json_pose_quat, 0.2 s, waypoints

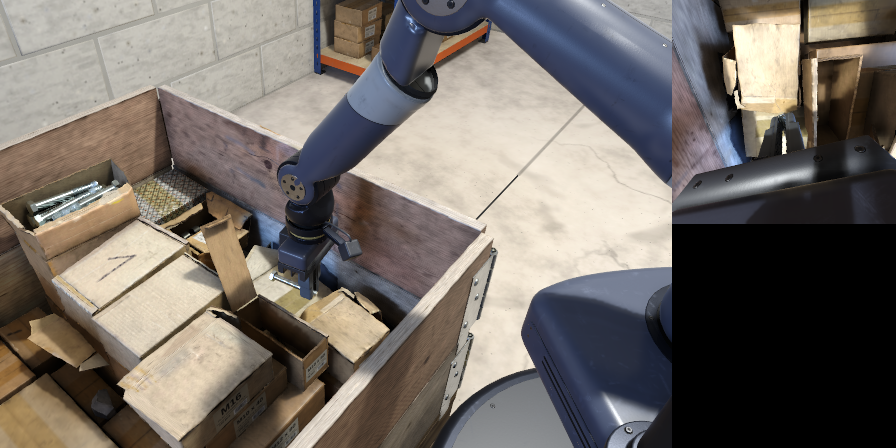R 382 410 246, 0 2 -100, -84 55 1, 9. Camera -232 443 884, 77 -10 -63, -11 -99 1
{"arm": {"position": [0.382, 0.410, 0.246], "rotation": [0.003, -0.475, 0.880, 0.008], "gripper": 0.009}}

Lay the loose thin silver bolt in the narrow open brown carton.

{"arm": {"position": [0.338, 0.419, 0.253], "rotation": [-0.005, -0.455, 0.890, 0.018], "gripper": 0.000}}
